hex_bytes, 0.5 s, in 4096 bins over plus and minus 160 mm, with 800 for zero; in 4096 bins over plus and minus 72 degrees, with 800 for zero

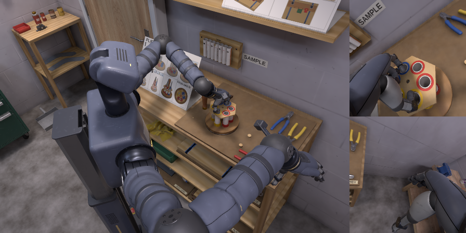R 289 698 421, 0 100 0, 96 0 27, 96, tips 15 -12 123, 21 106 124, 4 106 125, -13 107 122, -28 104 102. L 155 887 929, 8 100 -5, -69 1 -72, 29, tips 16 -17 107, 16 -78 109, 6 -45 63, -10 -42 56, -22 -42 51. Base. Camera 1004, -6 70 71, 100 9 0

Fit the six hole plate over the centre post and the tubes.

8008008008008008000008008008008008008008008008008008008008008008008007FE7F7800800800A5C7FA8128067F17DD829800800800800800800800800800800800800
